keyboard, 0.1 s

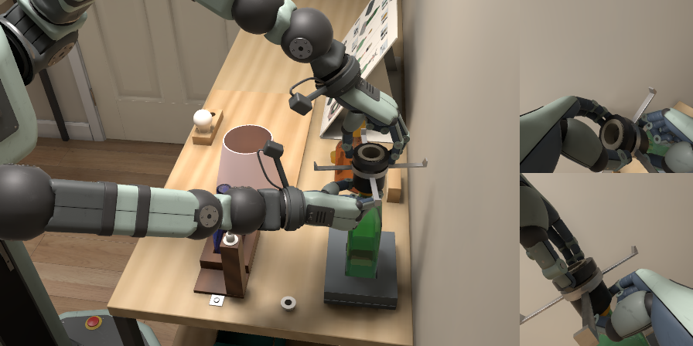R 135 558 623, 66 20 73, 74 1 -67, 14, tips 13 21 104, 13 58 105, 5 38 53, -8 36 47. L 137 492 627, 0 100 0, -98 0 18, 46, tips 13 -10 105, 20 -69 105, 5 -68 106, -9 -34 50. Base. Camera 1545, -3 64 77, 100 5 0

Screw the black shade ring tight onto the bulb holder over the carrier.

R> x14 L> e12 x15 ring 0 0 -1
